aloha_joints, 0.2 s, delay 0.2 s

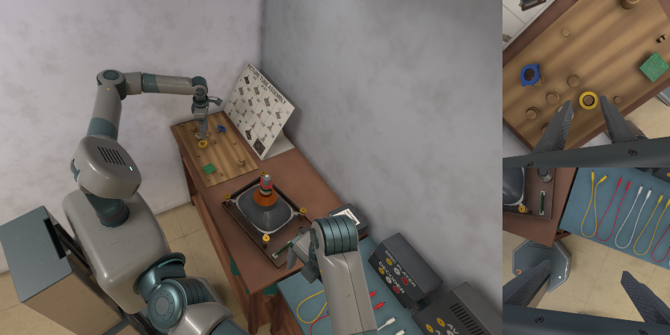R joints 124 76 -81 129 -55 115 -118, 348 -399 379, 0 0 -100, 0 -100 0, 128. L joints 102 65 -113 94 95 -78 -14, 588 487 106, -1 -1 -100, -67 -75 1, 50. Torso joints 634. Base. Camera 54 -508 1144, 42 50 -76, 78 -63 2
[1.786, 1.127, -1.966, 1.638, 1.658, -1.366, -0.247, 0.39, 2.158, 1.326, -1.420, 2.251, -0.964, 2.011, -2.065, 1.00, 0.634, 0.000, 0.000, 0.000]

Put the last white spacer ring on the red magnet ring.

[1.691, 1.158, -1.981, 1.466, 1.655, -1.271, -0.399, 0.39, 2.158, 1.326, -1.420, 2.251, -0.964, 2.011, -2.065, 1.00, 0.635, 0.000, 0.000, 0.000]
